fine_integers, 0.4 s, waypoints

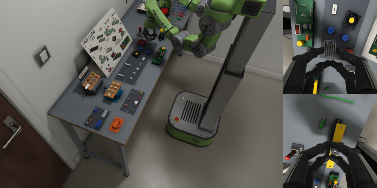R 468 -287 985, 0 0 -100, -97 -22 0, 0, tips 18 -7 146, 18 6 146, -18 5 146, -18 -8 146. L 493 -46 965, 0 -1 -100, 99 11 0, 21, tips 18 18 147, 18 -19 146, -18 -4 146, -18 7 146. Base. Camera 75 1136 1997, 22 -54 -81, -93 -38 -1
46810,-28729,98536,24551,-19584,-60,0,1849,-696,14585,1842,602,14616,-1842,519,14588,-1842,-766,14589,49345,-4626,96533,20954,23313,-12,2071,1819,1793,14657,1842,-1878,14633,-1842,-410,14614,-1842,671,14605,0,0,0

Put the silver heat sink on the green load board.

46818,-28726,98528,24548,-19580,-50,0,1849,-450,14482,1842,297,14519,-1842,211,14438,-1842,-366,14406,47682,-2421,96690,17202,26220,4,571,1819,692,14262,1842,-166,13983,-1842,1203,13783,-1842,-846,13879,8,-1,0
